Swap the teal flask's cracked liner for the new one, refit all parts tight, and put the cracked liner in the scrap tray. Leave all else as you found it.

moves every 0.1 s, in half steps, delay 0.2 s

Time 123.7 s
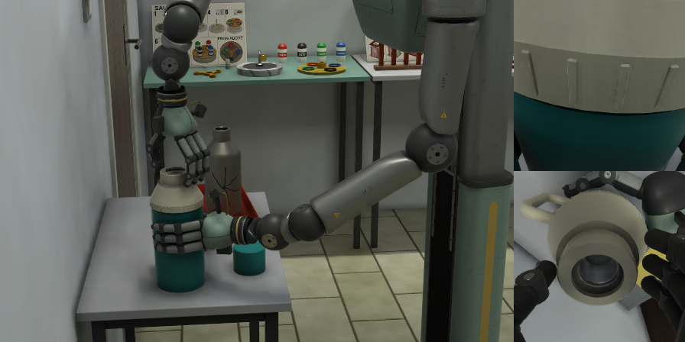C518 R455640668500600500588500453074t500454645i523545646m500545647r477545646e480528727 L453672670407508536536500593092t500556645i523446647m500446647r477445646e585622645

R503500503500394500500e500506500
R502498501500394500500e500502500
R500498500500394500500e501500496
R502498501500392500500e501502496
R500498502500394500500e501502496
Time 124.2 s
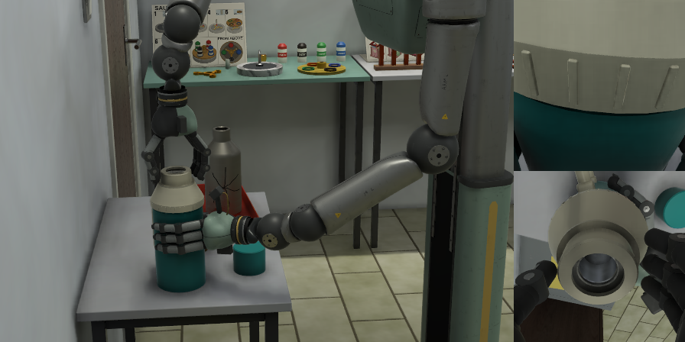C518 R456640668500600500587500550074t500454645i523545646m500545647r477545646e480528727 L453672670407509536536500593092t500556645i523446647m500446647r477445646e585623645

R502500501500398500500e500502498
R502498501500416500500e500502500
R502498501500438500500
R500498502500466500500e498504500
hold
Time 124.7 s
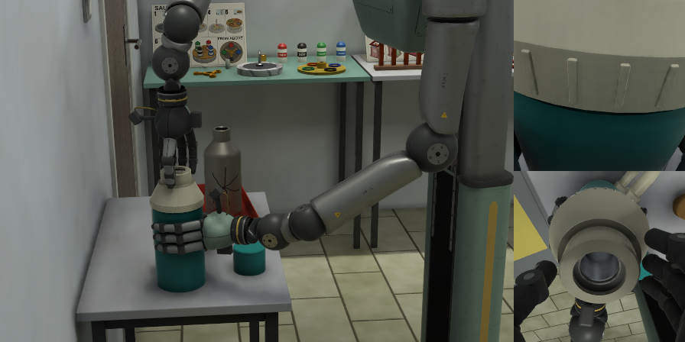C518 R456640668500600500511500599074t500454645i523545646m500545647r477545646e480528727 L453672670407509536536500593092t500556645i523446647m500446647r477445646e585622645

R503500503500498500500
hold
hold
Rt500502500i500498500m500498500r500498500
Rt500506500i500494500m500495500r500494500
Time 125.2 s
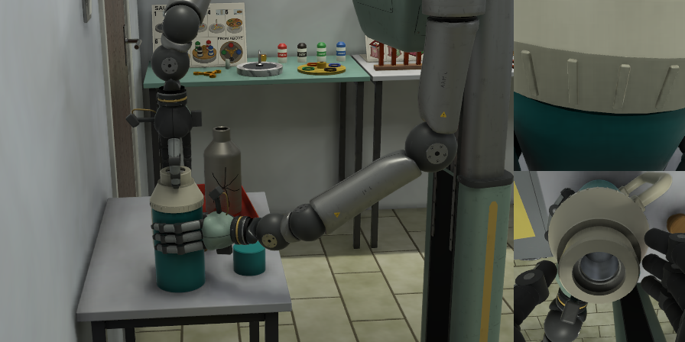C518 R456640668500600500495500600074t500454645i523545646m500545647r477545646e480528727 L453672670407509536536500593092t500556645i523447647m500446647r477445646e584622645

Rt500509500i500491500m500492500r500491500
Rt500511500i500489500m500490500r500489500
Rt500512500i500489500m500489500r500489500
Rt500499500i500489500m500501500r500488500
Rt500505499i500499500m500497499r500499500
Rt500519496i500493498m500490498r500496499
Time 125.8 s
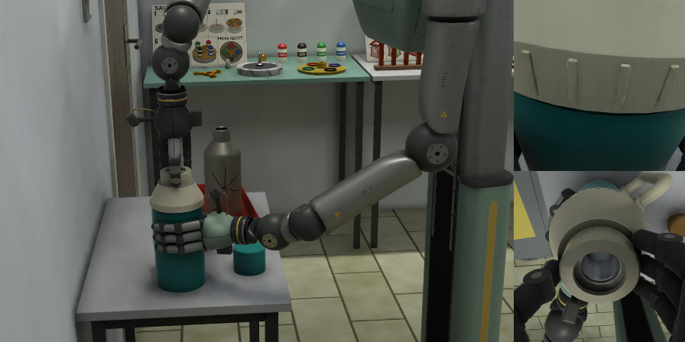C518 R456640668500600500495500600060t500461645i523534646m500538647r477533646e480528727 L453672670407509536536500593092t500556645i523446647m500446647r477445646e584622645

Rt500532491i500488497m500483497r500491497
Rt500533490i500484496m500481497r500488497
R502500501498506500500t500533490i500481496m500479497r500486497
R502500501498528500500m500479496
R501500504500554500500i500485497m500478496
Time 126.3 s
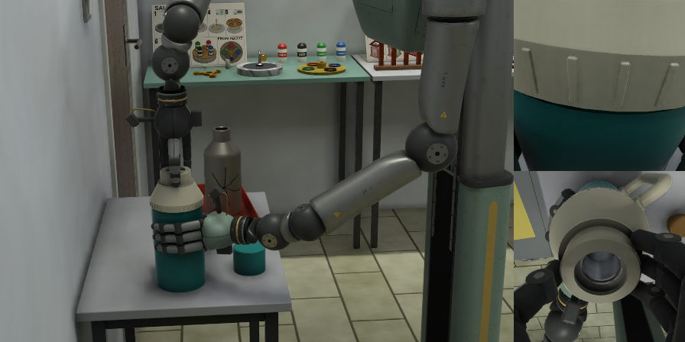C518 R455640668500600500496500600058t500464644i523532646m500539647r477530646e480528726 L453672670407509536536500593092t500556645i523447647m500446647r477445646e584622645

R501500504500578500500
R501500504498592500500 Li500516501m500517500r500519501
R503500503498598500500
R503500503500600500500
R503500503500600500500
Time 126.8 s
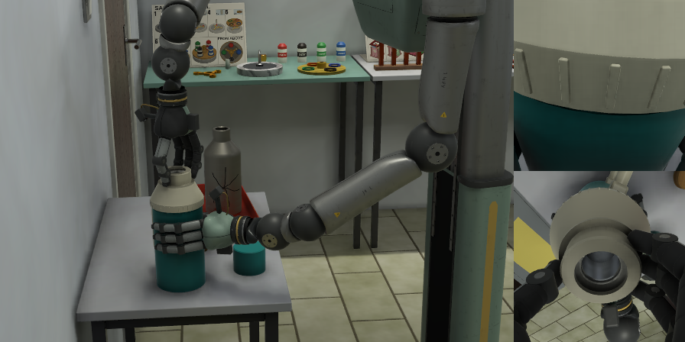C518 R455640668500600500556500583058t500463644i523531646m500539647r477529646e479533729 L453672670407509536536501593092t500556645i523447647m500446646r477445646e584622645

R502500501498600500500
R503498503498600500500
R503498503500598500500e500508500
R505498503500598500500e499498494
R504498501500600500500e501498498
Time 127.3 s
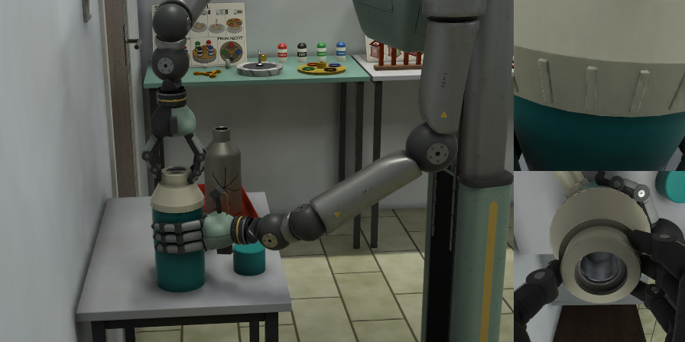C518 R455640668500600500600500503058t500463644i523531646m500539647r477529646e478541732 L453672670407509536536501593092t500556645i523447647m500446646r477445646e584622645

R504498501500602500500e501502496
R504500501500600500500e501506494
R506498501500600500500e501504496
R506498501500598500500e501504498
R506498501500598500500e501500496
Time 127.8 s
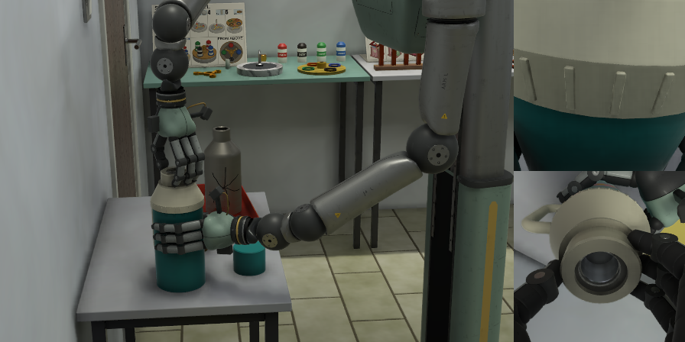C518 R455640668500600500560500420058t500463644i523531646m500539647r477529646e478541732 L453672670407509536536500593092t500556645i523446647m500446646r477445646e585622645

R506498501500598500500e501500494
R506498499500598500500e503498495
R506498499500600500500e502498493
R506498499500600500500e503502495
R506498499500600500500e502500493
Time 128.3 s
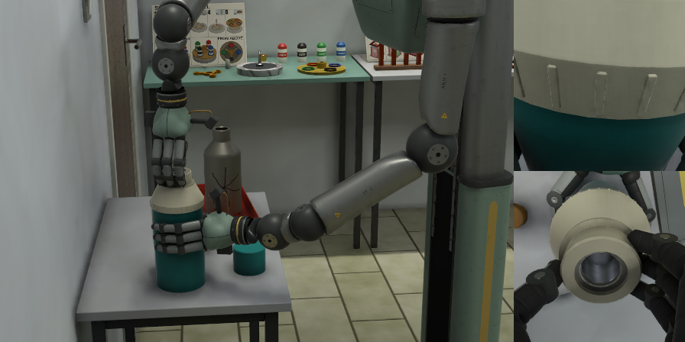C518 R455640669500600500471500404058t500464644i523531646m500539647r477529646e478541732 L453672670407509536536500593092t500556645i523446647m500446646r477445646e585622645

R504498499500600498500
R503498497500596498500e503518495
R504498499500582500500
R504498499500560500500
R502498500500532498500
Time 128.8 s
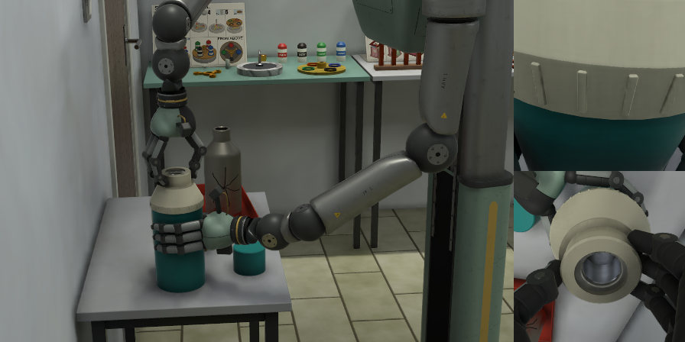C518 R455640669500600500406500465058t500464644i523531646m500539647r477529646e478543733 L453672669407509536536500593092t500556645i523446647m500446646r477445646e584622645

R502498500
R504498499500502500500
R504498499
hold
Rt500525494i500488498m500483498r500490498
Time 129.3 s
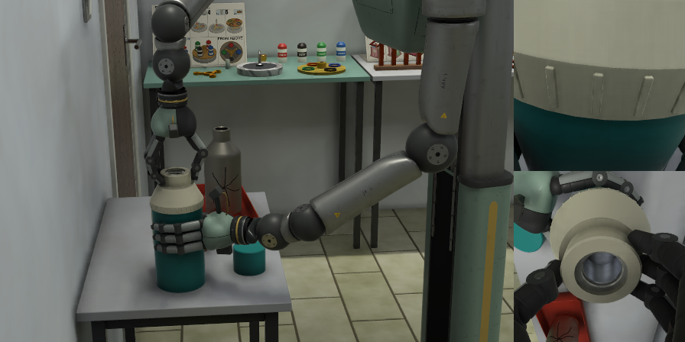C518 R455641669500600500401500486058t500464644i523531646m500539647r477529646e478545733 L453672669407509536536500593092t500556645i523446647m500446646r477445646e584622645

Rt500509499i500496500m500494500r500496500
R502496500t500499500i500501500m500501500r500501500
hold
R502498500i500501500m500501500r500501500
Rt500500499
R502498500500498500500t500498500i500503500m500503500r500503500
R502498500500490500500t500494500i500509500m500506500r500510500
R502498501500478500500t500491501i500512500m500508500r500516500
R503500503500458500500t500493500i500509500m500505500r500511500
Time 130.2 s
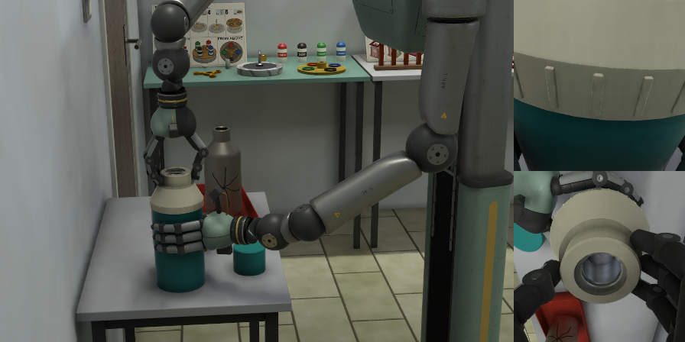C518 R455640668500600500401500484065t500460644i523535647m500542647r477533646e478545733 L453672670407509536536500593093t500556645i523446647m500446646r477445646e584622645

R503500503500438500500t500497500i500504500m500501500r500505500e500484492
R502498501500416500500m500498500
R502496501500400500500t500501500
R502498501500394500500m500498500e503472487
R503498503500392500500
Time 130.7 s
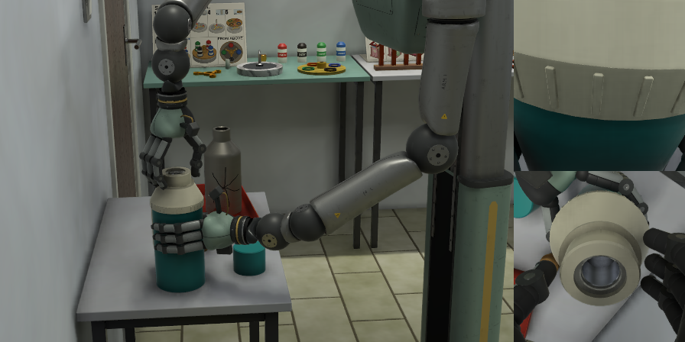C518 R455641668500600500425500433076t500453645i523544647m500547647r477545647e478542732 L453672670407509536536500593093t500556645i523446647m500446646r477445646e585623645

R501498504498394500500
R502498501498392500500e505472488
R502498501500394500500
R502498501500392502500
R503500503500394500500
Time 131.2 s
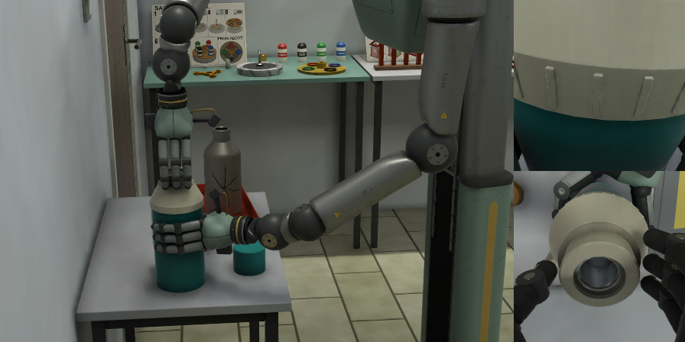C518 R455640668500600500517500402075t500454645i523544647m500545647r477545647e479534730 L453672670407509536536500593093t500556645i523446647m500446646r477445646e585622645

R500498502500394500500e504486491
R500498502500394500500e501498496
R502498501500394500500e500502498
R502498501500392500500e500502498
R502498501500392502500e501500498
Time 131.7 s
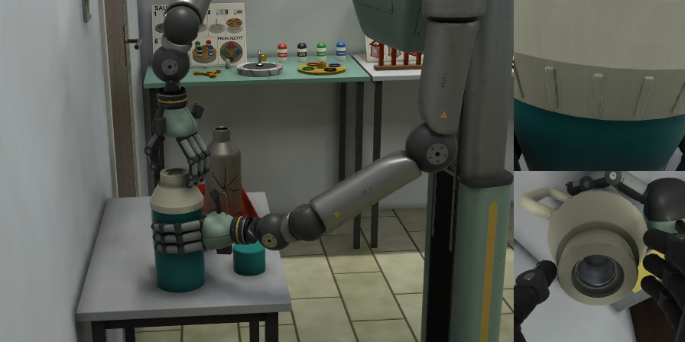C518 R456641668500600500592500462075t500454645i523544647m500545647r477545647e480529727 L453672670407509536536500593093t500556645i523446647m500446646r477445646e584622645

R502498501500394502500e501498498
R502498501500394500500e498502500
R500498502500392500500e498506500
R501500504500394500500e498504500
R502498501500394500500e501500498
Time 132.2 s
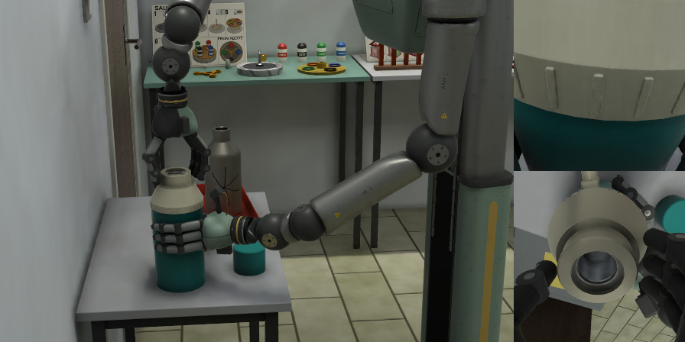C518 R455640668500600500581500558075t500454645i523544647m500545647r477545647e480528727 L453672670407509536536500593093t500556645i523446647m500446646r477445646e585622645

R502498501500396500500e501500498
R502498501500414500500e500502498
R500496502500438500500e498504500
R502500501500468500500
R502500501500488500500
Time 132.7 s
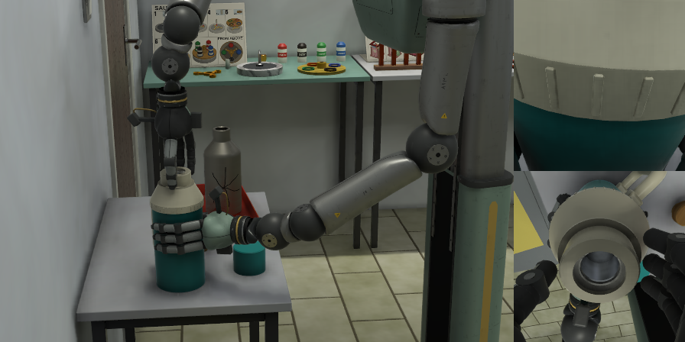C518 R455640668500600500505500600075t500454645i523544647m500545647r477545647e480528727 L453672670407509536536500593093t500556645i523446647m500446646r477445646e585622645

R502496501
hold
Rt500502500i500498500m500499500r500498500
Rt500505500i500495500m500495500r500495500
Rt500509500i500492500m500492500r500491500
Rt500511500i500490500m500490500r500489500
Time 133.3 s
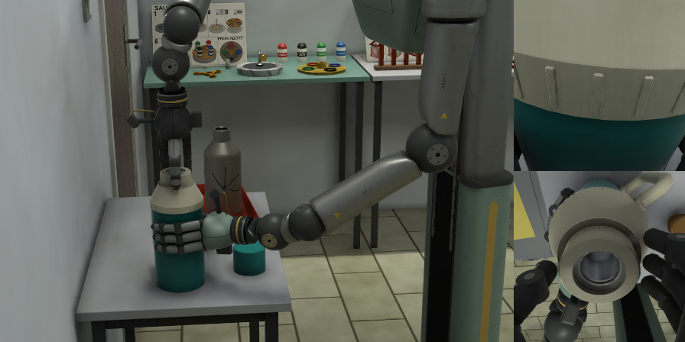C518 R456640668500600500495500600074t500454645i523544647m500545647r477544647e480529727 L453672670407509536536500593093t500556645i523446647m500446646r477445646e585622645

Rt500512500i500489500m500489500r500489500
Rt500499500i500488500m500500499r500489500
Rt500506499i500498499m500497499r500499499
Rt500519496i500493498m500490498r500495498
Rt500532491i500486496m500484497r500488497
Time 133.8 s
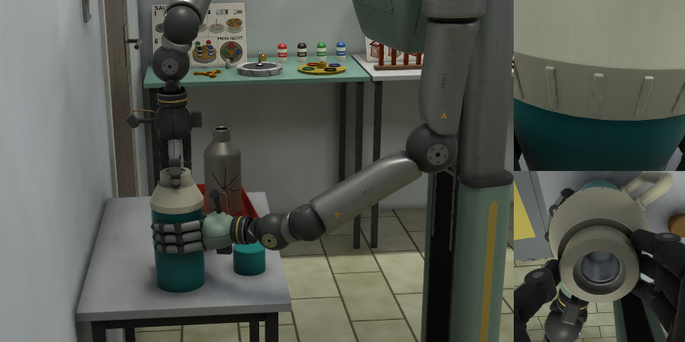C518 R456640668500600500495500600061t500460645i523533647m500538647r477531647e480528727 L453672670407509536536500593093t500556645i523446647m500446646r477445646e585622645

Rt500533490i500482496m500482497r500486497
R502498501500504500500t500533489i500479495m500479496r500486497
R502498501498528500500r500487497
R502498501498554500500
R503498503498576500500
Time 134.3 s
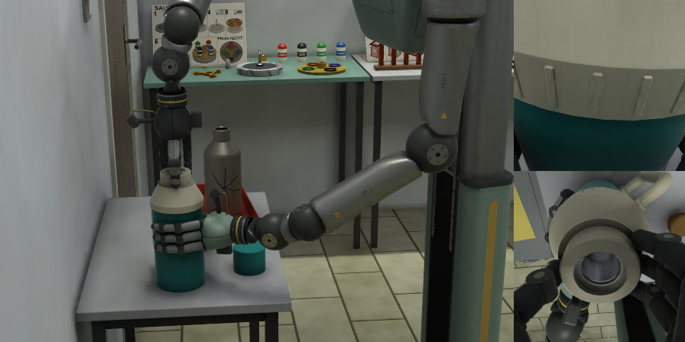C518 R455641668500600501499499600058t500463644i523534647m500538646r477529646e480529726 L453672670407509536536500593093t500556645i523446647m500446646r477445646e585622645

R502498501498592500500
R502498501500598500500
R502498501498602500500
R503498503498600500500
R503498503498600500500
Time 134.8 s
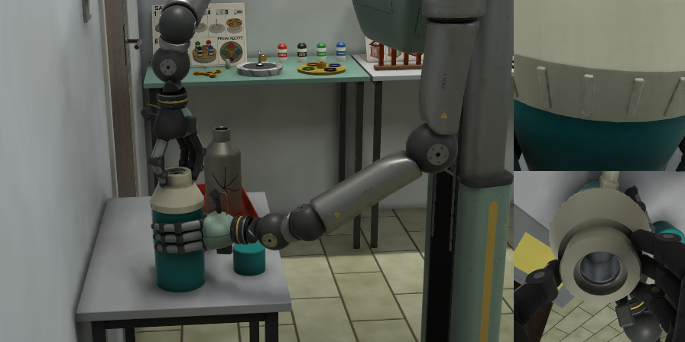C518 R455641668500600501571499571058t500463644i523534647m500538646r477529646e479535729 L453672670407509536536501593092t500556645i523446647m500446646r477445646e585622645

R502498501500600500500
R502498501500600500500e502512500
R504498501498600500500e498500499
R505498503498600500500e499498502
R505498503500600500500e501498498
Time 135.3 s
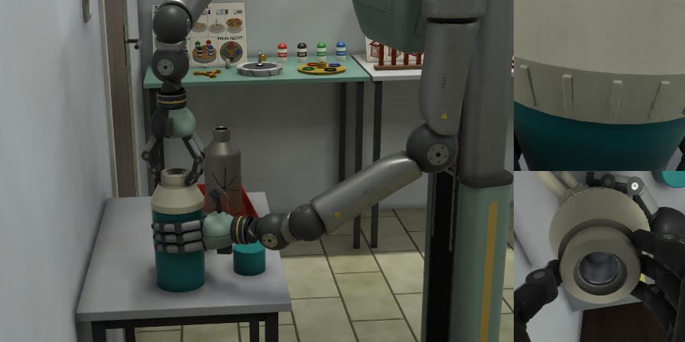C518 R455641668500600500599500483058t500463644i523534647m500538646r477529646e479542731 L453672670407509536536501593092t500556645i523446647m500446646r477445646e585622645

R504498501500600500500e501504494
R504498501500598500500e501500496
R504498501500598500500
R504498501500584500500e501500494
R506498501500568500500
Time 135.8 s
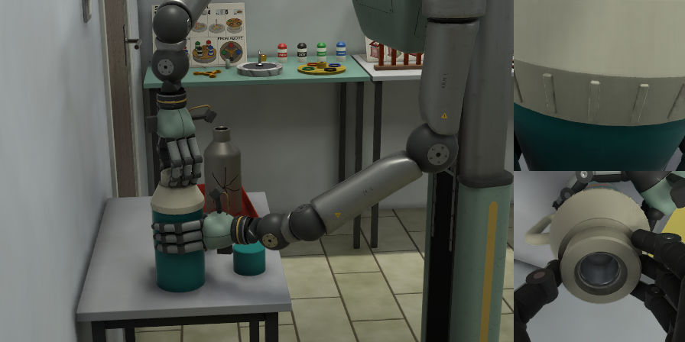C518 R455641668500600500544500410058t500463644i523534647m500538646r477529646e478541732 L453672670407509536536500593092t500556645i523446647m500446646r477445646e585622645

R506496501500552500500e501500496
R506496499500540500500e502494493
R504498499500532500500
R506496499500530500500e500498490
R506496499502532500500
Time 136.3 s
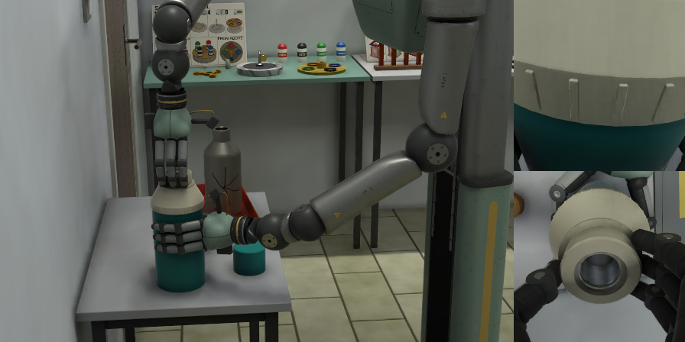C518 R455641669500600500491500400058t500463644i523534647m500538646r477529646e478542732 L453672670407509536536500593092t500556645i523446647m500446646r477445646e585622645

R506496499500534500500
R504498499500534500500
R504498499500534500500e502498489
R502498501500494500500e501502496 L500498502500498500500
Re501504498
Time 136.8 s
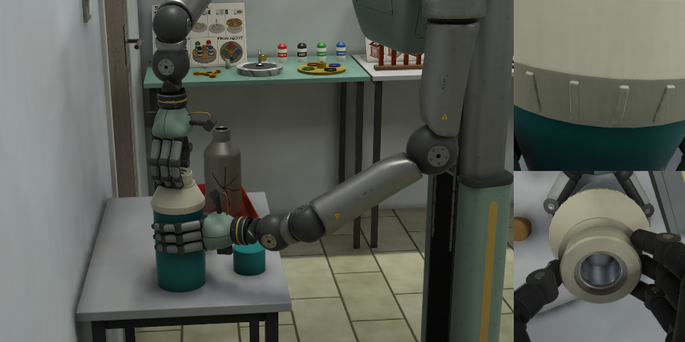C518 R455641669500600500465500406057t500464644i523534647m500538646r477529646e478543733 L454672670408509539539500592092t500556645i523446647m500446646r477445646e585623644

L500498502
hold
hold
R504498501500494500500t500521495i500485497m500486498r500493498 L500498502
R502496501500486500500t500505500i500497500m500497500r500498500
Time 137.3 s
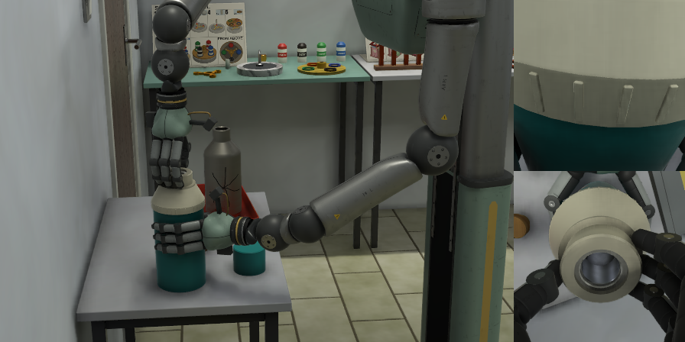C518 R455641669500600499470499404057t500464644i523535647m500538646r477528646e478542733 L454672670408509539539500592092t500556645i523446647m500446646r477445646e585623643

R504496501500484500500t500499500i500501500m500501500r500501500
R504496501500486502500
R504496499500488500500t500499500i500501500r500501500
R506496499500490500500i500501500m500501500r500502500
R506494499t500497500i500504500m500503500r500505500
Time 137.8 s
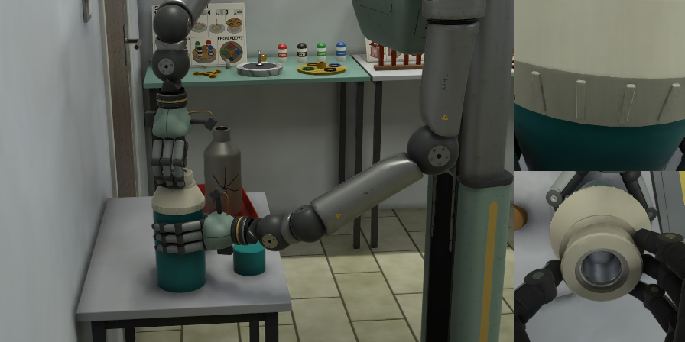C518 R455641669500600499480499402062t500462644i523537647m500540647r477529646e478541733 L454672670407509537537500593092t500556645i523446647m500446646r477445646e585623644

R506492499t500493500i500506500m500507500r500513500
R504478499t500490500i500509499m500510500r500522500
R504464501500500500500t500490500i500509499r500520500e497472497
R512454505500504500500m500504500r500509500e497456505
R521452511500510500500i500503500m500500499r500501500e498452511
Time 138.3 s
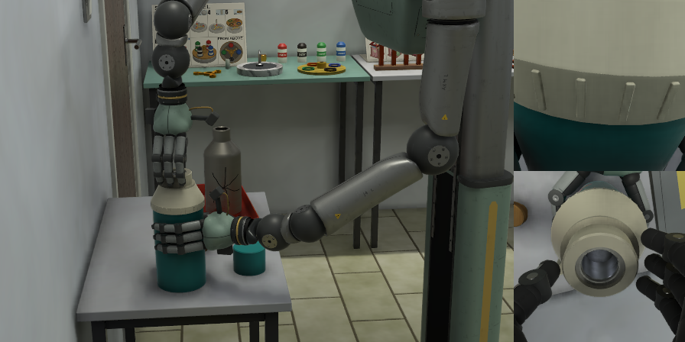C518 R455638668500600499483499401077t500455645i523544647m500548647r477544646e478540733 L454672670408509537537500593092t500556645i523446647m500446646r477445646e585623644

R544458528500518500500m500498500e493456531
R563468548500524500500e487470557
R564492571500528500500
R555514583501530498500e486524578
R535534584501528498500e488538577
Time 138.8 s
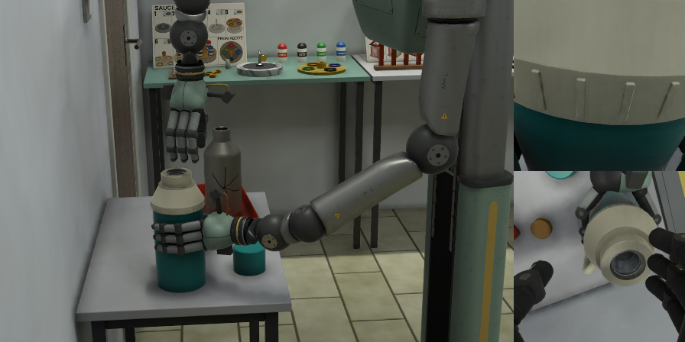C518 R466628676499600499468499405082t500450645i523549647m500549647r477549646e476528741 L453672670408508537537500593092t500556645i523446647m500446646r477445646e585622644

R520552584500528500500
R504564577500530500500
R494570569500530500500
R488578561502528500500
R482584554502528500500
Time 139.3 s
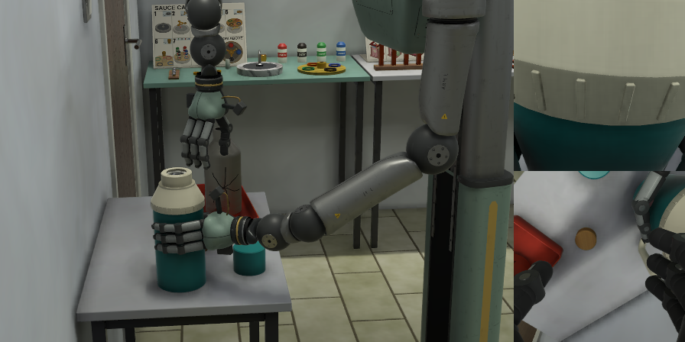C518 R472641698500600500443500418082t500450645i523549647m500549647r477549646e474538762 L454672670408509537537500593092t500556645i523446647m500446646r477445646e585623644

R479588542500528500500e509552518
R481590531500528500500e509548510
R483590525500528500500e510552500
R487580515500524502500e511552493
R491562506499518502500e510542489
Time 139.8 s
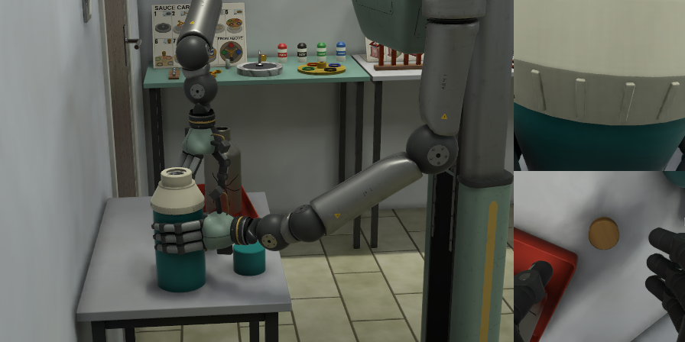C518 R467665710501600501423501436082t500450645i523549647m500549647r477549646e476552770 L453672670408509537537500593092t500556645i523446647m500446646r477445646e585623644

R499542502499512502500
R500518502500506502500
R502504500500502500500
hold
hold
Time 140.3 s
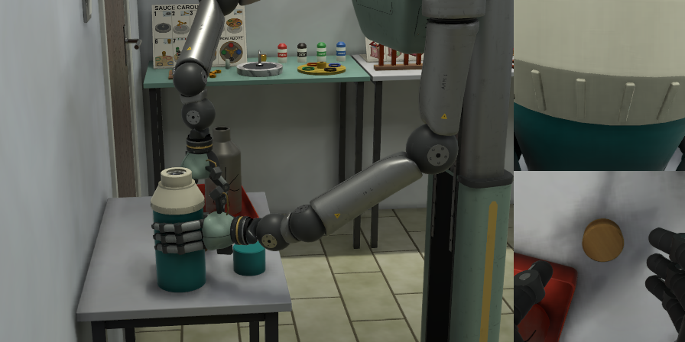C518 R465678712500600501416500446082t500450645i523549647m500549647r477549646e478561768 L453672670408509537537500593092t500556645i523446647m500446646r477445646e585623644

R502510500t500502500i500498500m500498500r500498500
R500526498t500505500i500495500m500495500r500494500
R500542498i500495500
R500548498i500496500m500496500
R502544500r500498500
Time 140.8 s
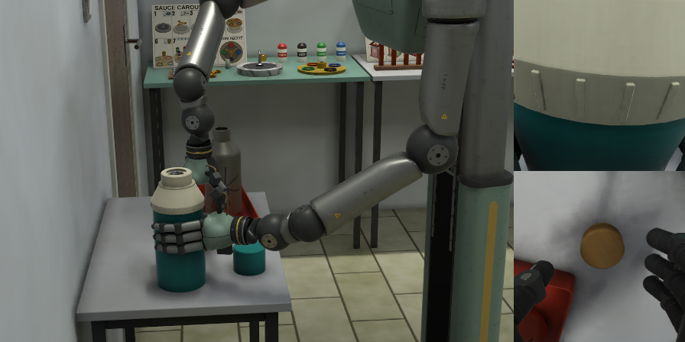C518 R465682711500600501416501446077t500452645i523546647m500546647r477546646e478563767 L453672670408509537537500593092t500556645i523446647m500446646r477445646e585623644

R502532500t500498500i500499500m500499500
R502516501t500505500i500496500m500496500r500496500
Rt500502500i500499500m500499500r500499500
Rt500504500i500498500m500498500r500498500
Rt500500501i500501500m500501500r500501500
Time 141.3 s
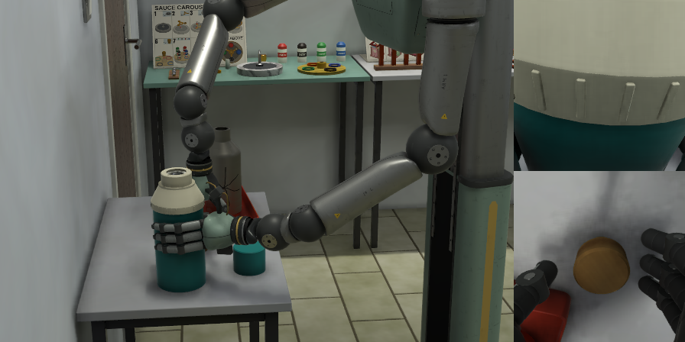C518 R465691711500600501416501446070t500455645i523542647m500542647r477542646e481570764 L453672670408509537537500593092t500556645i523446647m500446646r477445646e585623644

hold
Rt500499500
hold
R501498498
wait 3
Rt500504500i500496500m500497500r500496500
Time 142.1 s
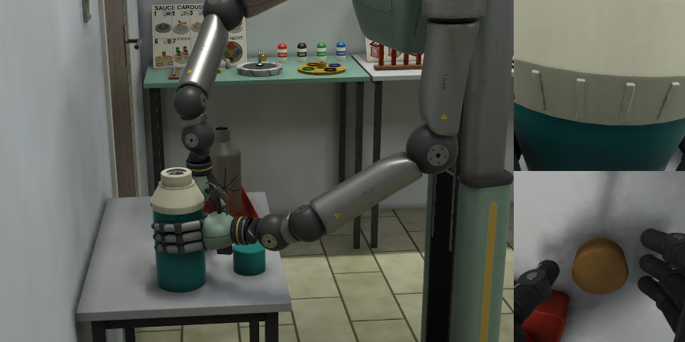C518 R464691711500600500416500446070t500456645i523542647m500542647r477542646e481570764 L453672670408509537537500593092t500556645i523446647m500446646r477445646e585623644

R500498502t500507500i500493500m500493500r500493500
Rt500510500i500490500m500490500r500490500
Rt500511500i500489500m500489500r500489500 Lt500468499i500515501m500518501r500519500
Rt500512500i500488500m500488500r500488500
Rt500512500i500488500m500488500r500488500
Ri500488500m500492500r500488500
Rt500505499i500499500m500496499r500499500
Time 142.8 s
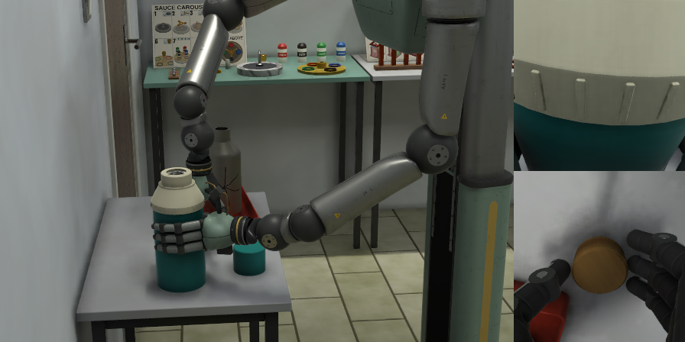C518 R464691711500600500416500446046t500467645i523529647m500530647r477529646e481570764 L453672670408509537537500593092t500556645i523446647m500446646r477445646e585623644

Rt500517494i500496498m500488496r500496498
Rt500528488i500491496m500482494r500491496
R502490500t500530487i500489495m500479493r500488495
R502472500t500530487i500488496m500474492r500485495e493482504
R502450500500504502500t500529488e486464512
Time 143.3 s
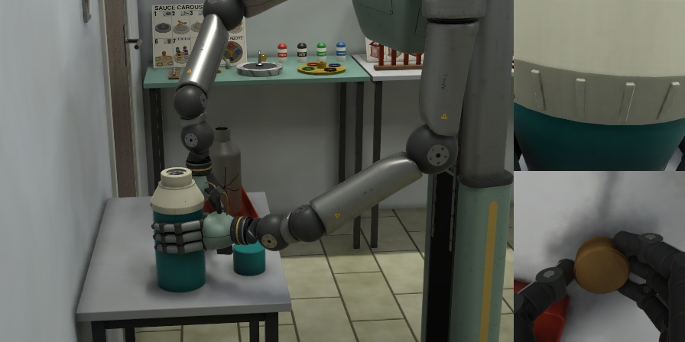C518 R464691711500600501416500446041t500473644i523520645m500531647r477522646e481570764 L453672670408509537537500593092t500556645i523446647m500446646r477445646e585623644

R502426500500508502500
R499410496500510500500
R498402490500510500500
R500402484500510500500
R499400478500510500500e489448497
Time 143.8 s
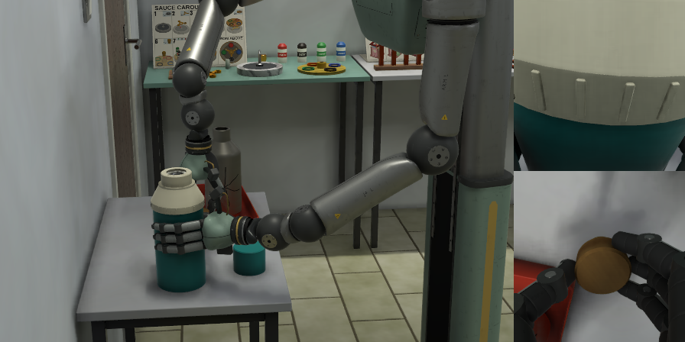C518 R464675711499600500413499451040t500473644i523519645m500531647r477521646e478560769 L453672670408509537537500593092t500556645i523446647m500446646r477445646e585623644

R495402472500510500500e489446488
R495402464500512500500e489448480
R496408460500512500500
R493408452500510502500
R491414445500510502500e493432446
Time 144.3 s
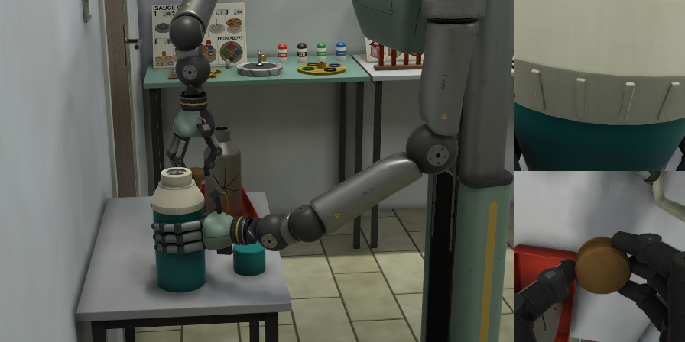C518 R463649704499600500408498460040t500473644i523519645m500531647r477521646e475547769 L453672670408509537537500593092t500556645i523446647m500446646r477445646e585623644

R489422439500512500500e499416435
R487428431500512500500e503436429
R487436423500510500500e510448421
R487448421500510500500e516456412
R487462419500510502500e519474415
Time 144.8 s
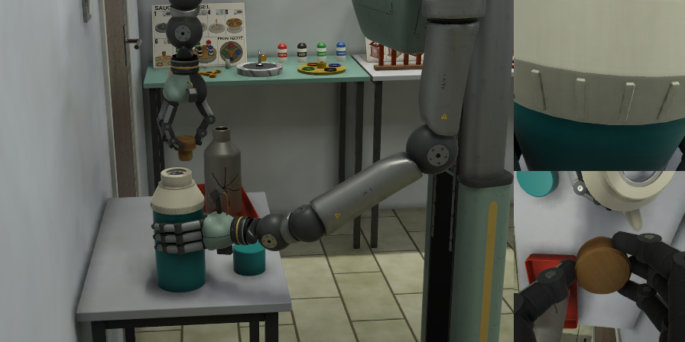C518 R459626688497600500405498470040t500473644i523519645m500531647r477521646e474529755 L453672670408509537537500593092t500556645i523446647m500446646r477445646e585622644

R490482432499508502500e517496426
R494502456499506502500
R497508480
R499504496
R500500502
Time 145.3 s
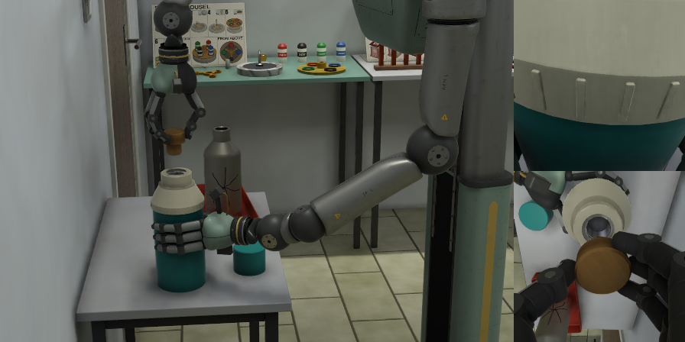C518 R456619669497600500403497478040t500473644i523519645m500531647r477521646e478524735 L453672670408508537538500593092t500556645i523446647m500446646r477445646e585623644

hold
hold
hold
hold
R505500503
hold
